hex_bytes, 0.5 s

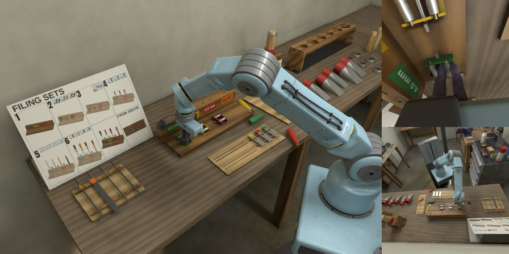R -30 768 883, -3 100 -3, 64 0 -77, 11. Camera 819, -1 63 77, 100 1 0

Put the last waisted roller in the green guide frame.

7F9806809807869802FFF
